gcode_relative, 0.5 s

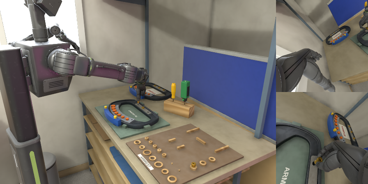R 618 -41 70, -24 -14 -96, 68 68 -27, 11, tips 13 27 104, 20 51 105, 6 50 105, -8 36 47, -18 35 43. L 383 402 367, 0 0 -100, -100 0 0, 81, tips 13 10 103, 18 -89 104, 3 -90 105, -11 -90 102, -24 -88 86. Base. Camera -291 -1077 609, 62 71 -33, 75 -66 -2

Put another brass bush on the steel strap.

T1 G91 G1 X-0.7 Y-1.3 Z0.0 A0.0 B0.0 C0.0 S0.0
T2 G91 G1 X0.0 Y-0.3 Z0.1
